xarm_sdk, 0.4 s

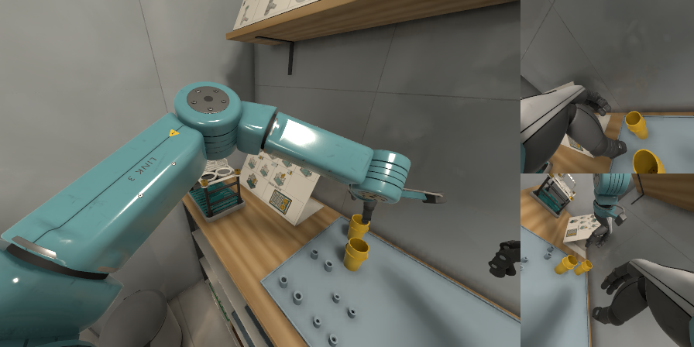R 520 -198 232, 34 4 -94, 71 64 28, 36, tips 15 21 124, 24 72 125, 6 72 126. L 637 26 201, 24 -13 -96, -91 -38 -18, 63, tips 15 -8 124, 24 -86 125, 6 -86 125. Base. Head 34 29. Camera 187 50 506, 73 48 -49, 55 -83 0
right.set_servo_cartesian([519.9, -197.5, 232.0, 163.2, 10.9, 128.8])
right.set_gripper_position(319)
right.move_thumb(14.7, 21.1, 124.2)
right.move_index(23.8, 72.2, 125.1)
right.move_middle(6.4, 72.1, 125.6)
left.set_servo_cartesian([637.1, 26.3, 200.8, -169.4, -12.0, -69.6])
left.set_gripper_position(558)
left.move_thumb(15.3, -8.0, 124.2)
left.move_index(23.6, -85.8, 125.1)
left.move_middle(6.2, -86.1, 125.3)
base.move(0.0, 0.0, 0.0)
head.move(33.7, 29.3)

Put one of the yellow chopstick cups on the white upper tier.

right.set_servo_cartesian([520.1, -197.3, 232.0, 163.3, 11.0, 128.8])
right.set_gripper_position(315)
right.move_thumb(14.7, 21.3, 125.0)
right.move_index(23.7, 72.0, 125.9)
left.set_servo_cartesian([609.9, 13.2, 130.7, -170.9, -12.0, -73.2])
left.move_thumb(15.3, -7.5, 123.8)
left.move_index(23.6, -85.3, 125.7)
left.move_middle(6.2, -86.2, 125.3)
